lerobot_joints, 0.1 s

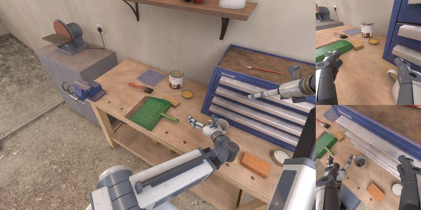R joints 2 116 131 25 -89 54, 651 -91 352, 43 41 -80, 64 -76 -5, 126, tips 0 -75 146, 12 74 147, -12 74 147. L joints -30 76 24 103 71 6, 592 117 129, 69 67 -29, 68 -73 -6, 120, tips 0 69 147, 12 -68 148, -12 -68 148. Torso joints 678. Camera 29 43 769, 58 37 -72, 54 -84 0
{"right_j1.pos": 2.5, "right_j2.pos": 116.0, "right_j3.pos": 130.9, "right_j4.pos": 25.4, "right_j5.pos": -89.0, "right_j6.pos": 54.1, "right_grip.pos": 100, "right_thumb_x.pos": 0.0, "right_thumb_y.pos": -74.9, "right_thumb_z.pos": 145.6, "right_index_x.pos": 11.5, "right_index_y.pos": 73.6, "right_index_z.pos": 146.7, "right_middle_x.pos": -11.5, "right_middle_y.pos": 73.6, "right_middle_z.pos": 146.8, "left_j1.pos": -30.0, "left_j2.pos": 76.1, "left_j3.pos": 24.4, "left_j4.pos": 103.4, "left_j5.pos": 71.0, "left_j6.pos": 5.9, "left_grip.pos": 95, "left_thumb_x.pos": 0.0, "left_thumb_y.pos": 69.0, "left_thumb_z.pos": 146.9, "left_index_x.pos": 11.5, "left_index_y.pos": -68.4, "left_index_z.pos": 147.8, "left_middle_x.pos": -11.5, "left_middle_y.pos": -68.4, "left_middle_z.pos": 147.8, "t1.pos": 677.8}

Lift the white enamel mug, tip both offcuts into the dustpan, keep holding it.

{"right_j1.pos": 2.5, "right_j2.pos": 116.0, "right_j3.pos": 130.9, "right_j4.pos": 25.4, "right_j5.pos": -89.0, "right_j6.pos": 54.1, "right_grip.pos": 100, "right_thumb_x.pos": 0.0, "right_thumb_y.pos": -74.9, "right_thumb_z.pos": 145.6, "right_index_x.pos": 11.5, "right_index_y.pos": 73.6, "right_index_z.pos": 146.8, "right_middle_x.pos": -11.5, "right_middle_y.pos": 73.6, "right_middle_z.pos": 146.8, "left_j1.pos": -35.6, "left_j2.pos": 78.0, "left_j3.pos": 51.2, "left_j4.pos": 106.0, "left_j5.pos": 75.2, "left_j6.pos": 6.4, "left_grip.pos": 85, "left_thumb_x.pos": 0.0, "left_thumb_y.pos": 67.0, "left_thumb_z.pos": 145.9, "left_index_x.pos": 11.5, "left_index_y.pos": -66.4, "left_index_z.pos": 146.8, "left_middle_x.pos": -11.5, "left_middle_y.pos": -66.4, "left_middle_z.pos": 146.8, "t1.pos": 677.8}
